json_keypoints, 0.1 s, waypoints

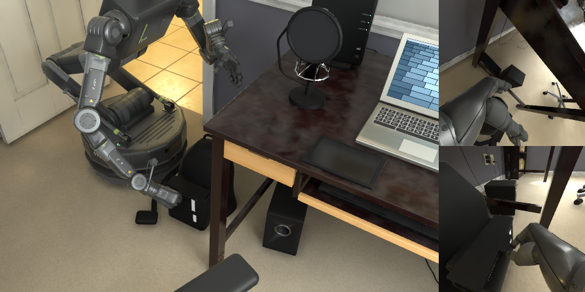R 472 -260 191, -3 60 -80, 100 4 0, 0, tips 14 43 124, 16 55 126, 6 44 64, -10 41 57, -21 41 52. L 509 50 638, 35 -85 -39, -65 -52 56, 96, tips 15 12 123, 21 -106 124, 4 -106 125, -13 -107 122, -28 -104 102. Camera 1256 -1209 1506, -40 65 -64, 84 54 2
{"right": {"points": [475.5, -332.0, 287.6, 462.5, -260.6, 191.5, 482.5, -259.8, 191.5], "thumb": [14.5, 42.6, 124.4], "index": [16.0, 54.9, 126.3], "middle": [6.5, 44.3, 63.7], "ring": [-9.7, 41.2, 57.3], "little": [-21.4, 41.2, 51.9]}, "left": {"points": [467.5, 151.6, 684.7, 471.9, 19.2, 669.8, 546.9, 79.8, 605.3], "thumb": [15.0, 12.0, 123.1], "index": [21.1, -105.6, 124.2], "middle": [4.0, -106.2, 125.3], "ring": [-12.6, -106.9, 121.5], "little": [-28.2, -104.4, 102.2]}}

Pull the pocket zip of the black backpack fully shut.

{"right": {"points": [437.7, -333.7, 288.1, 424.5, -262.2, 192.2, 444.5, -261.3, 192.2], "thumb": [15.7, 53.5, 120.5], "index": [18.5, 40.7, 121.3], "middle": [6.4, 44.1, 63.3], "ring": [-10.1, 43.3, 55.6], "little": [-21.0, 41.6, 50.7]}, "left": {"points": [467.7, 152.0, 684.8, 472.3, 19.6, 669.9, 547.2, 80.2, 605.3]}}
